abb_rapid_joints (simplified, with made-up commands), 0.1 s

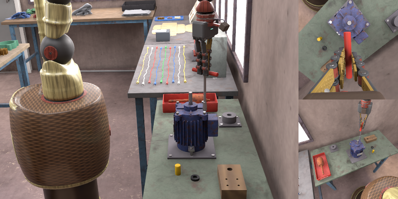R joints 22 10 22 90 0 58 -148, 560 -208 354, 0 0 -100, 81 59 0, 13. Torso joints 258. Base. Camera 153 -1464 796, 14 91 -39, 98 -18 -5
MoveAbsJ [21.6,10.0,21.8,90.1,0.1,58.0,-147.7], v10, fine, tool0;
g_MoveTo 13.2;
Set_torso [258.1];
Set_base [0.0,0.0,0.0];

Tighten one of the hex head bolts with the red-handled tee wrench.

MoveAbsJ [21.4,10.0,22.1,90.5,0.2,57.5,-148.1], v20, fine, tool0;
g_MoveTo 0.0;
Set_base [0.2,0.1,0.0];
